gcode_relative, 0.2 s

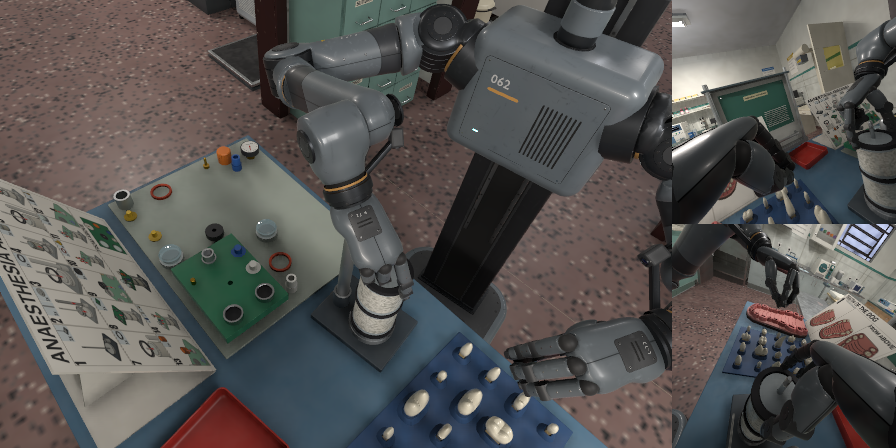R 508 -31 193, -21 10 -97, 50 87 -2, 50, tips 18 3 124, 28 92 125, 6 45 63, -14 43 56. L 529 177 235, 23 -53 -82, -84 32 -44, 0, tips 16 -38 123, 24 -49 124, 6 -50 124, -13 -51 121. Base. Camera 849 101 723, -53 -35 -77, -62 78 7

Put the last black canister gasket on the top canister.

T1 G91 G1 X0.0 Y0.0 Z0.0 A0.0 B0.0 C0.0 S54.8
T1 M100 (thumb) -0.5 -8.2 -0.5
T1 M100 (index) 0.6 7.1 -0.1
